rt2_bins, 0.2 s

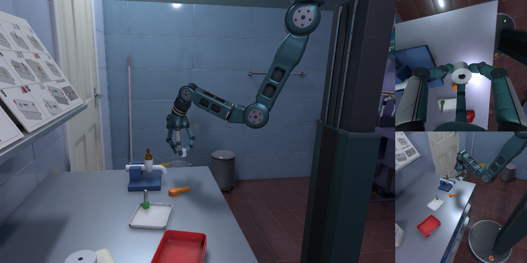R 474 -120 116, -12 8 -99, -82 56 15, 33, tips 0 -25 151, 22 13 151, -21 12 151. Base. Camera 438 945 458, -3 -97 -24, -100 2 1

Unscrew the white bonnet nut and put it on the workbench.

0 126 128 98 128 128 125 224 128 128 128 128 128 128 128 128 128 128 128 128
